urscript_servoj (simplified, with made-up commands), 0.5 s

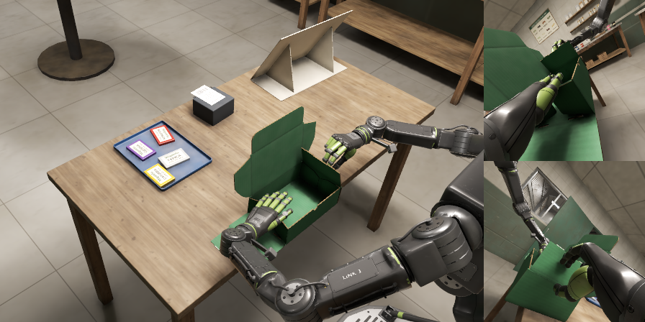R joints 38 39 -49 88 137 -50 -87, 467 -38 910, 8 76 -64, 6 64 77, 43, tips 15 18 124, 24 76 125, 6 76 125, -10 40 66, -22 39 60. L joints 44 53 -63 73 144 -60 -93, 466 208 808, 0 -53 -85, -23 82 -52, 28, tips 51 -106 74, 27 -144 97, 4 -153 102, -17 -144 97, -40 -123 86. Torso joints 402. Base. Camera -56 936 1921, 50 -53 -69, -70 -71 5
right: servoj([0.6576, 0.6750, -0.8465, 1.5342, 2.3991, -0.8717, -1.5186])
right: rq_move(142)
right: set_thumb([0.015, 0.018, 0.124])
right: set_index([0.024, 0.076, 0.125])
right: set_middle([0.006, 0.076, 0.125])
right: set_ring([-0.010, 0.040, 0.066])
right: set_little([-0.022, 0.039, 0.060])
left: servoj([0.7658, 0.9293, -1.1053, 1.2683, 2.5122, -1.0529, -1.6196])
left: rq_move(181)
left: set_thumb([0.051, -0.106, 0.074])
left: set_index([0.027, -0.144, 0.097])
left: set_middle([0.004, -0.153, 0.102])
left: set_ring([-0.017, -0.144, 0.097])
left: set_little([-0.040, -0.123, 0.086])
set_torso([0.402])
set_base([0.000, 0.000, 0.0000])

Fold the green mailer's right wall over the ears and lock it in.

right: servoj([0.9683, 0.6185, -1.1725, 1.5103, 2.0983, -0.8192, -1.1812])
right: rq_move(141)
right: set_thumb([0.015, 0.019, 0.124])
right: set_index([0.024, 0.077, 0.125])
right: set_middle([0.007, 0.076, 0.126])
right: set_ring([-0.010, 0.040, 0.067])
right: set_little([-0.021, 0.039, 0.060])
left: servoj([0.7630, 0.9193, -1.1165, 1.2528, 2.5045, -1.0591, -1.6141])
left: rq_move(177)
left: set_thumb([0.053, -0.104, 0.075])
left: set_index([0.027, -0.143, 0.097])
left: set_little([-0.040, -0.120, 0.088])
set_torso([0.400])
